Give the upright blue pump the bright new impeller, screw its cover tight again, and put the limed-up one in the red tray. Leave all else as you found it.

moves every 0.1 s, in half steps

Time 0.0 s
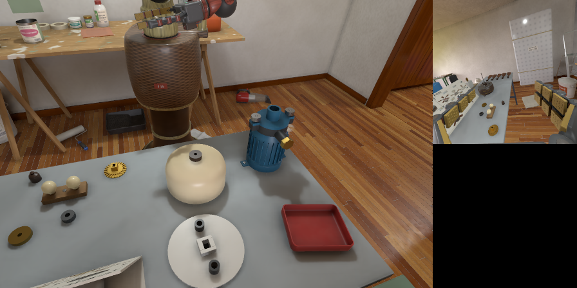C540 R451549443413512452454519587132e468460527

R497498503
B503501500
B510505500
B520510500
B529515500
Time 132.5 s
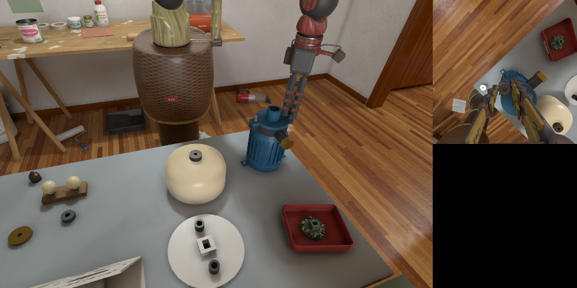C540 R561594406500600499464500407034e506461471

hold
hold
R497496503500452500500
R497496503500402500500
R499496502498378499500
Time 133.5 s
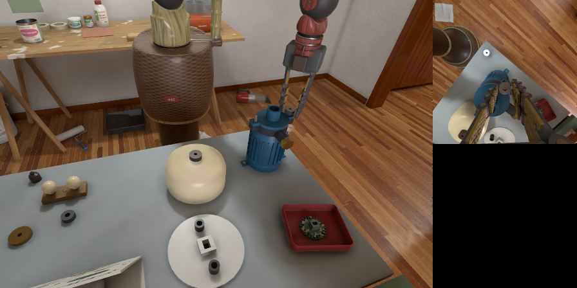C540 R561594406500600499592500462034e506461472

R498496501500374500500
R497496503500374500500
R498496501500376500500
R498496501500376500500
R498498501500374500500
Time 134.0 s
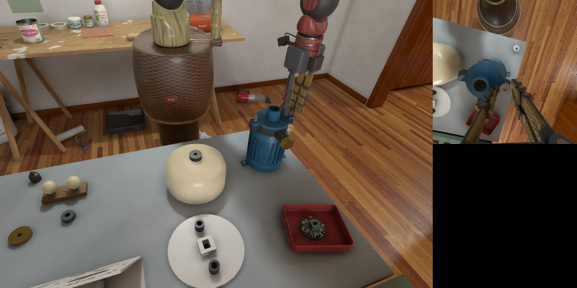C540 R561594406500600500582500557034e506462471

R499496502498374499500
R499496502499374498500
R497496503500374500500
R495498503500374500500
R498496501500374500500
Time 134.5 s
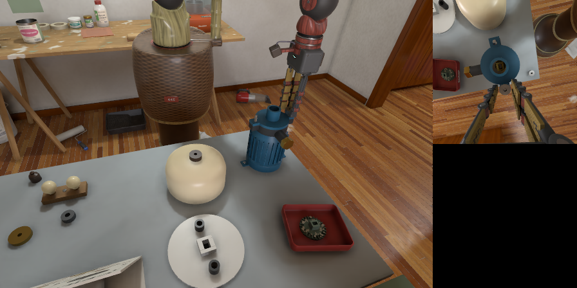C540 R561594406500600500473501596034e506462472

R499496502500376500500
R499496504500380500489
R497498503498406499500
R498496501498440499500
R498496501500494500500
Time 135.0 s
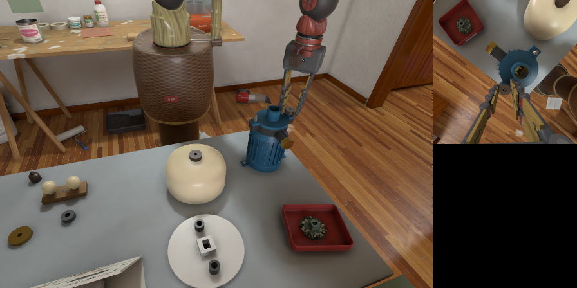C540 R561594406500600499412501548027e506462472

R498494501500542500500
R497496503500584500500
R495496503500608500500
R497496503500618500496
R497496503500618500500
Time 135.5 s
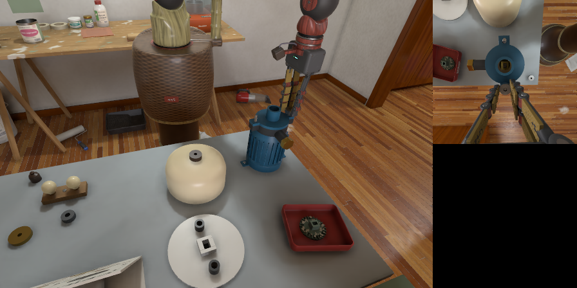C540 R562594406500600499475501597026e506462472

R497496503500620500500
R497496503500620500500
R497496503500620500500
R498496501501618498500
R498496501501618498500
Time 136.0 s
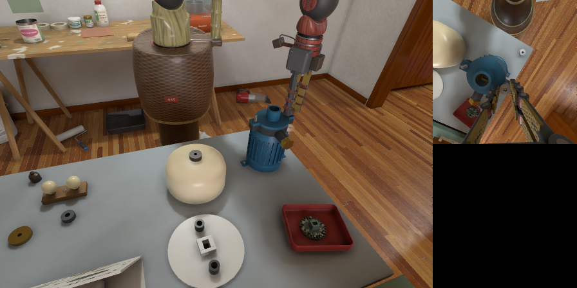C540 R561594406500600499572500569026e506462472

R498496501500618500500
R499496502500620500500
R499496502500620500500
R498496501500620500500
R498496501500618500500
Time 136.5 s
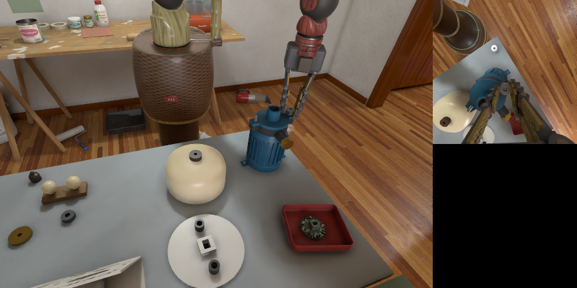C540 R561594406500600500596500471026e506462472

R498496501500618500500
R498496499498620499500
R498496499500620500500
R498496499500618500500
R498496499500618500500
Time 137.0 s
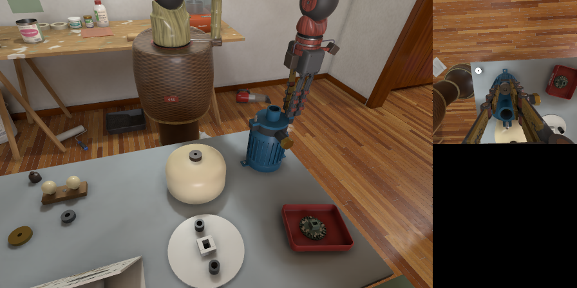C540 R561594407500600500522500402026e506462472

R498496499498614499510
R498496499499590502507
R496496499500556500500
R496496499500506500500
R496494501498460499500
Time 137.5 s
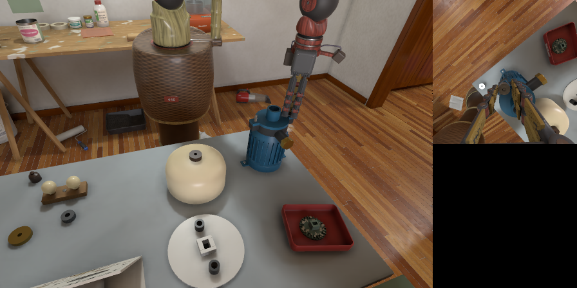C540 R561594406500600500474500403036e506462471

R499494504498418499500
R499496504498396499500
R499496504500386500500
R497496503500384500500
R498496501500384500500
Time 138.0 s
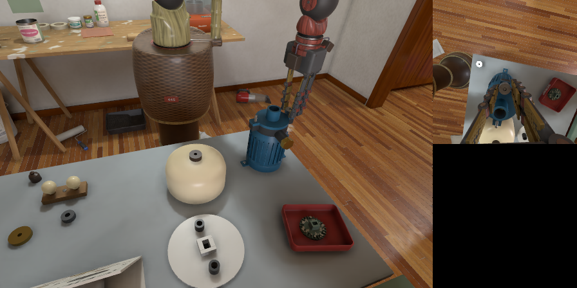C540 R561594406500600500563499422033e506462472

R498496501500384500500
R498496501500384500500
R497496503500384500500
R497496503498384499500
R499496502498384499500
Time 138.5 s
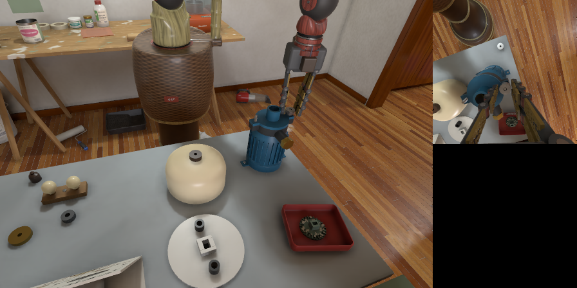C540 R561594406500600499599500514033e506462472

R498496501500384500500
R498498501500384500500
R498498501500384500500
R497496503500384500500
R497496503500386500500
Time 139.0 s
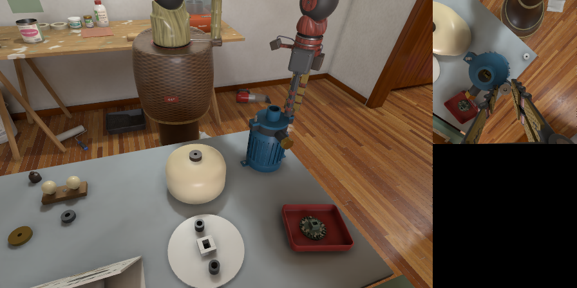C540 R561594406500600500539500592033e506462472

R499496502500386500500
R499496502500384500500
R498496501498384499500
R497496503498384499500
R497496503500386500489
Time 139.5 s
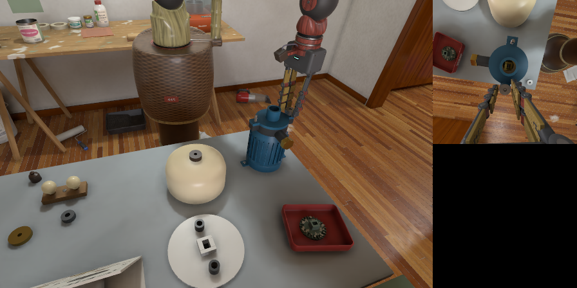C540 R561594406500600499441501581033e506462472

R498496501500398500500
R498498501500418500500
R498498501500452500500
R499496504
hold
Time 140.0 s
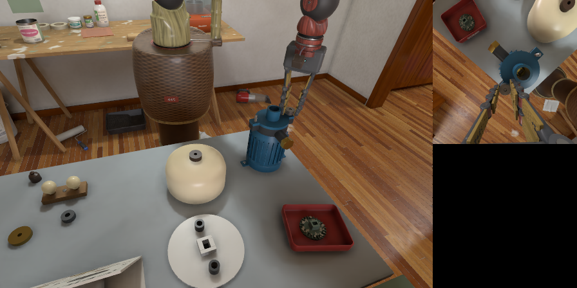C540 R562594406500600499410500544026e506463472

hold
hold
hold
R497496503500548500500
R497496503500598500500
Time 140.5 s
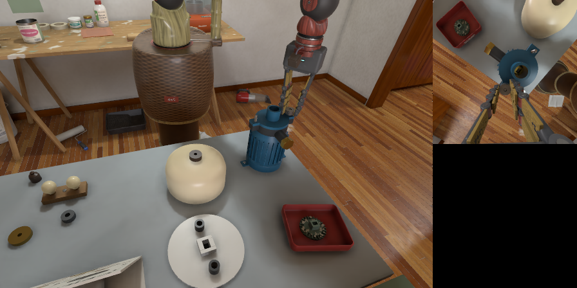C540 R561594406500600499422500562026e506463472

R497496503500624500500
R497496503501626498500
R497496503501626498500
R499496504500626500500
R499496502500626500500
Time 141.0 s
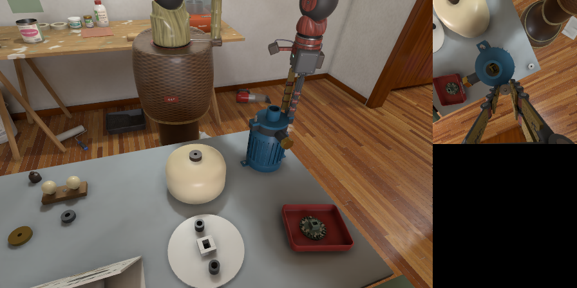C540 R561594406500600499521501598026e506463472

R499496502500626500500
R499496502501626498500
R499496502501624498500
R500496500500624500500
R500496500500626500500
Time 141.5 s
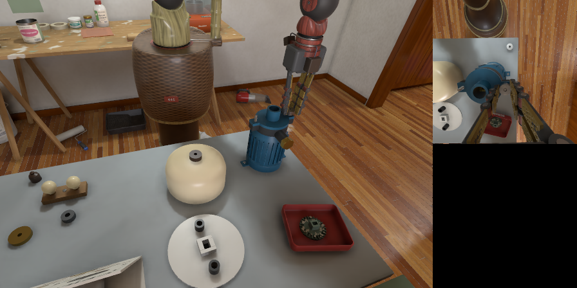C540 R561594407499600500597501524026e506463472

R498496499498626499500
R498496499498626499500
R498496499498626499500
R498496499498626499500
R498496499498626499500
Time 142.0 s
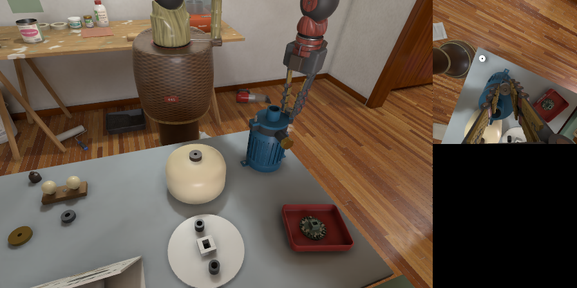C540 R562594407500600500564500423026e506463472

R496496499498626499500
R496496499500626500500
R496496499500620500510
R496496501498596499508
R496496501498560499500
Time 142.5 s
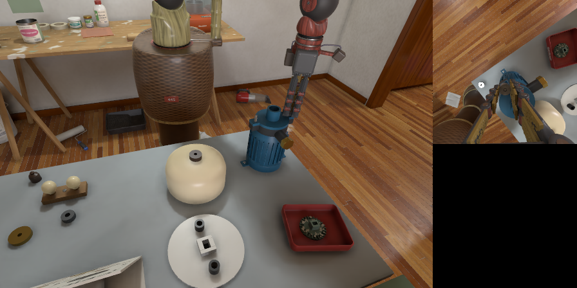C540 R562594406501600499472500404026e506463472

R496496501500506500500
R496496501499458502500
R496496501499420502500
R497496503500396500500
R497496503500386500500
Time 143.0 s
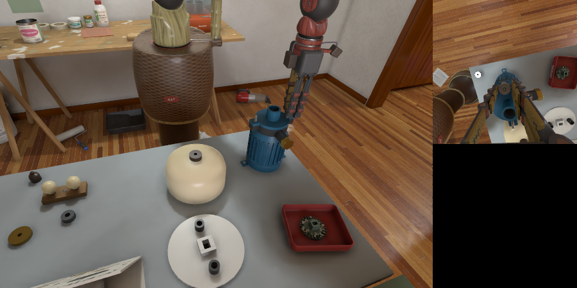C540 R561594406500600500526500404034e506463472

R498496501498384499500
R498496501500384500500
R498496501500384500500
R498496501500384500500
R497496503500384500500
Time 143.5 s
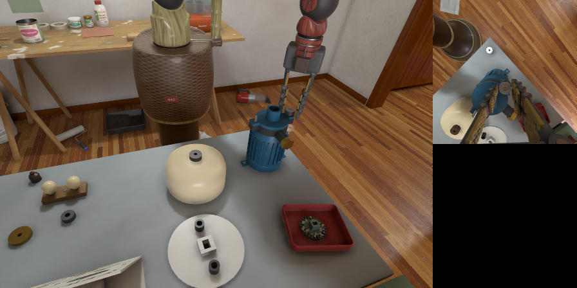C540 R561594406500600499596500473034e506463472

R499496504500384500500
R499496502500384500500
R498496501500384500500
R498496501500384500500
R498496501500386500500
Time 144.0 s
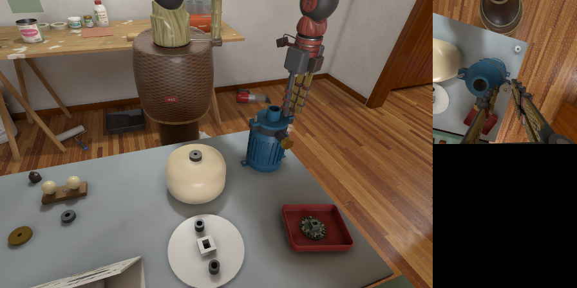C540 R561594406500600499572501569034e506463472

R498494501500386500500
R497496503500384500500
R499496502501384498500
R499496502500384500500
R498496501498384499500
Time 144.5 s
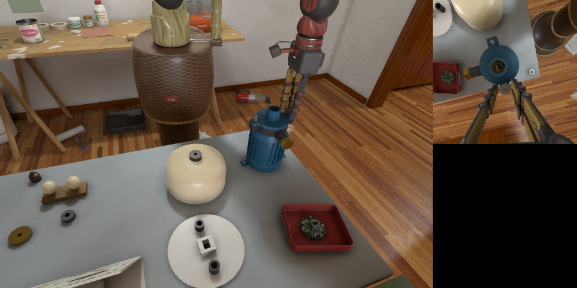C540 R561594406500600499478501598034e506463472

R497496503498384499500
R497496503500386500489
R498496501500400500500
R498496501500418500500
R498496501500452500500
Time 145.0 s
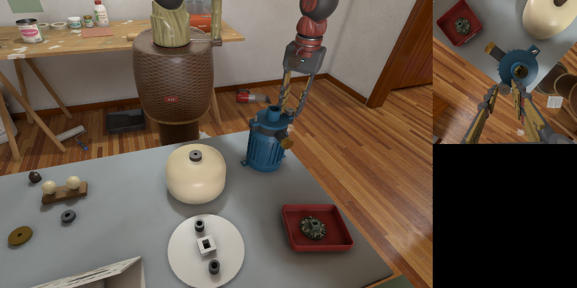C540 R561594406500600499412500547033e505463472

hold
hold
R497496503500500500500
hold
R497496503500500500496
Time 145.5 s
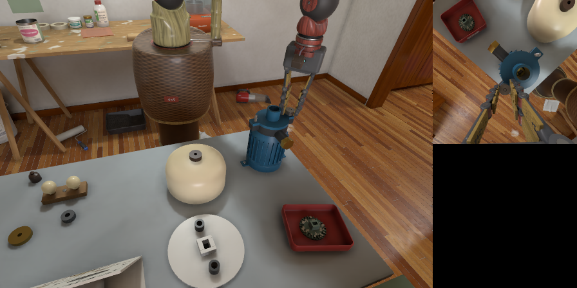C540 R561594406500600499410500544026e505463472

hold
Re512492487
hold
hold
R497496503500548500500
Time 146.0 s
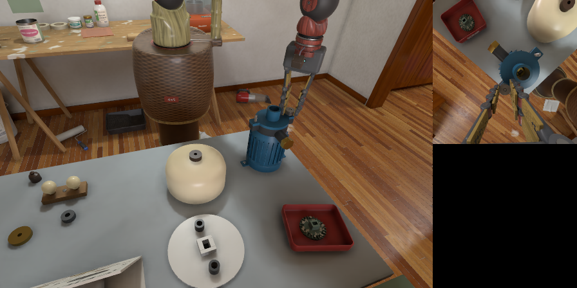C540 R561594406500600499411500546025e506463472

R497496503500598500500
R497496503500622500500
R499496504500624500500
R499496504500626500500
R499496502500626500500
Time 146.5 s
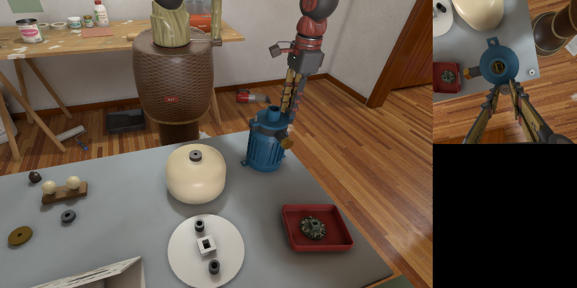C540 R561594406500600499499501600025e506463472

R499496502501626498500
R499496502501626498500
R499496502500626500500
R500496500500626500500
R498496499500626500500
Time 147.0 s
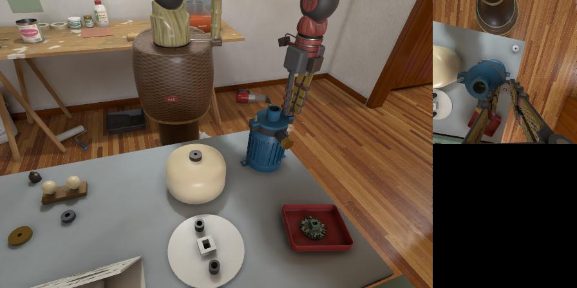C540 R561594407500600500589500545025e506463472

R498496499498626499500
R498496499498626499500
R498496499498626499500
R498496499498626499500
R496496499498626499500
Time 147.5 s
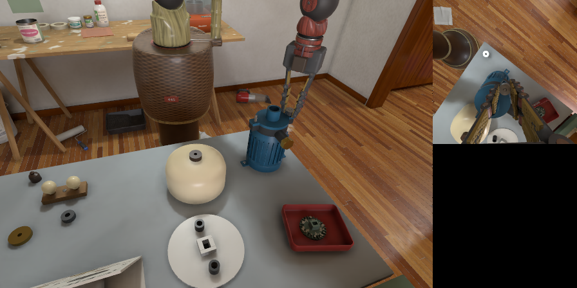C540 R562594407500600500586500448025e506463472

R496496499500626500500
R496496499500626500500
R496496499500626500500
R496496501499620502510
R496496501499594502508
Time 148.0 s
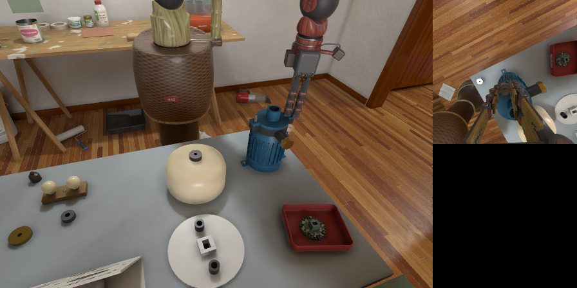C540 R562594406500600500483500401025e506463472

R496496501500558500500
R496496501498506499500
R496496501498458499500
R497496503500418500500
R497496503500394500500
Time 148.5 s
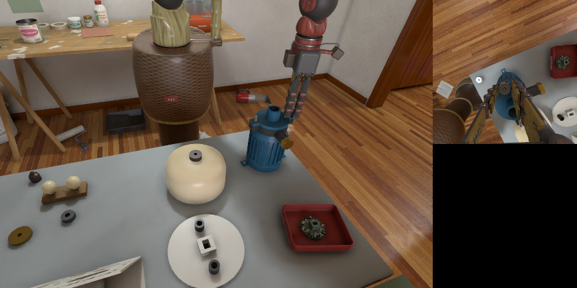C540 R561594406500600500507500400034e505463472

R498496501500382500500
R498496501500380500500
R498496501498382499500
R497496503498382499500
R497496503500380500500
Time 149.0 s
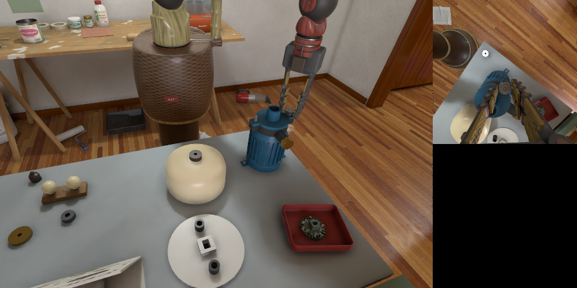C540 R561594406500600499590499457034e505463472

R499496502500380500500
R499496502500382500500
R498496501500382500500
R498496501500382500500
R498496501498382499500
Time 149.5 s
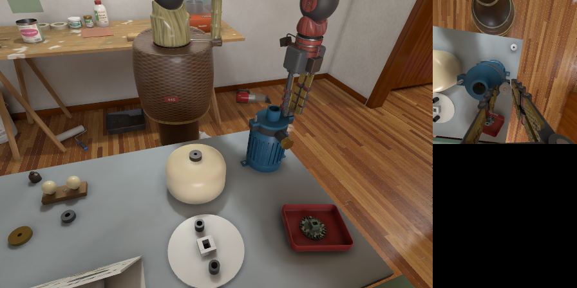C540 R561594406500600500582500558034e506463472

R497496503498380499500
R497496503500380500500
R498496501500382500500
R499496502500382500500
R498496501500380500500
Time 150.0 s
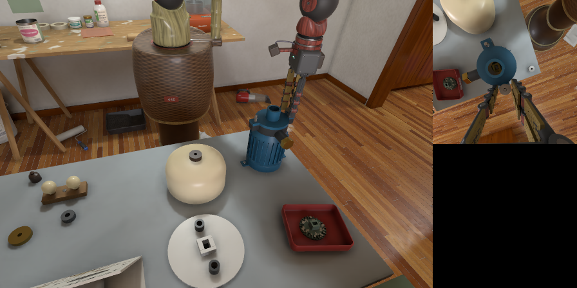C540 R561594406500600500500500600034e506463472

R498496501500380500500
R498496501498382499500
R499496504498386499486
R499496504500410500500
R498496501500444500500
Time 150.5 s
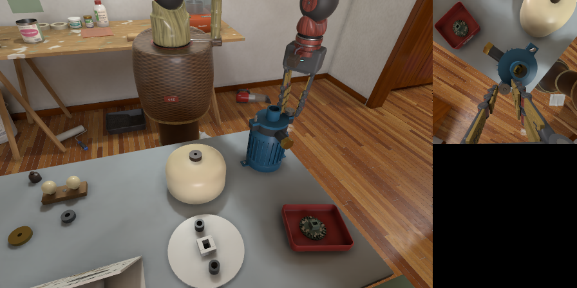C540 R561594406500600499414500552032e506463472

R498496501500496500500
R498496501500544500500
R497496503500584500500
R497496503501606498500
R498496501500618500492
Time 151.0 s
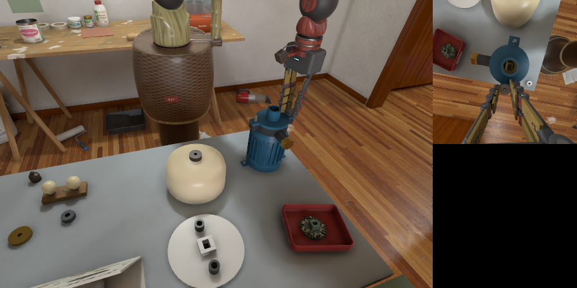C540 R561594406500600499456501590026e505463472

R498496501500620500500
R499496502500620500500
R499496502500618500500
R498496501500618500504
R498496499500620500500
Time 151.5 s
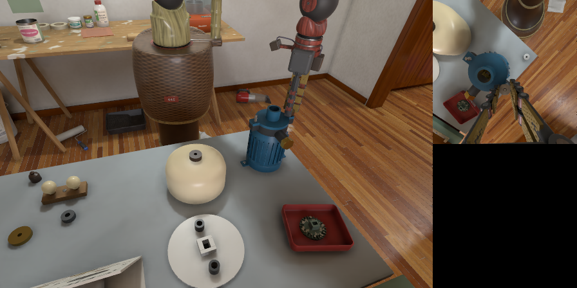C540 R561594406500600500547500588025e506463472

R498496499500620500500
R498496499500620500500
R498496499498620499500
R498496499498620499500
R498496499500620500500
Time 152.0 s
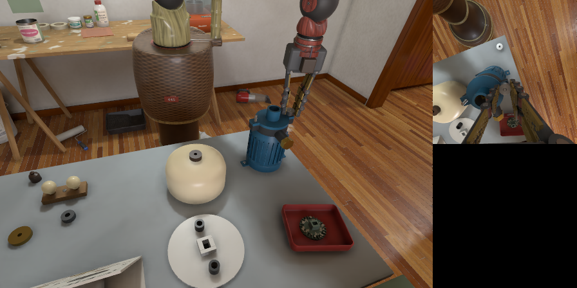C540 R562594407500600500600500501025e506464472

R498496499500620500500
R499496504500490500500
R499496502
hold
hold
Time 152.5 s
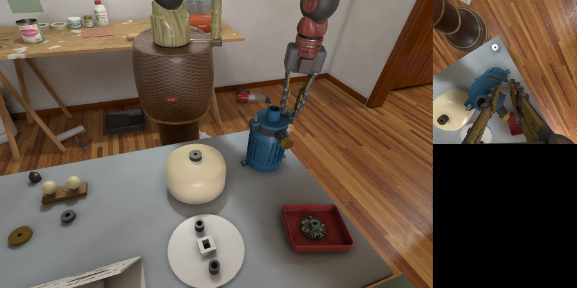C540 R561594406500600500599500485025e506464472

hold
R499496504500498500510
hold
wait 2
R499496504501500498500
hold
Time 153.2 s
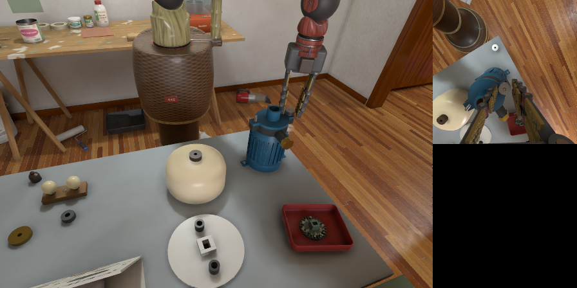C540 R562594406500600500599500485036e506464472

hold
R495490503
R497482503
R498464501
R496450505500498500507
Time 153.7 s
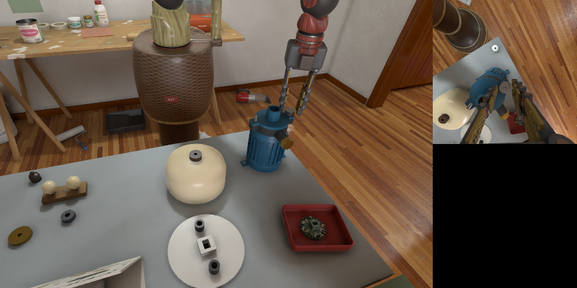C540 R562592406500600500599500485035e505462473

R493446531500478500500
R488454567500452500500
R484478597498428499500
R483504608500412500500
R484542597502402501500
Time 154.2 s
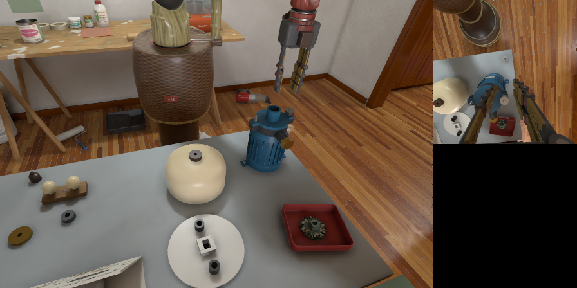C540 R559584424500600499595500531042e499453486

R489570574502400501500
R490594549500400500500
R492604533500402500500
R495610525500408500500
R496610522501416498500
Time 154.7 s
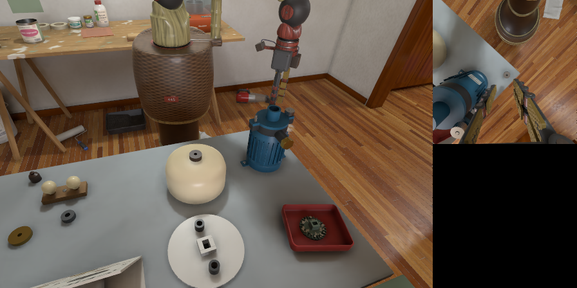C540 R557605436500600500544500590042e506460484

R495600517501434498500
R495584511501452498500
R496560505499474498500
R497538503
R499514502
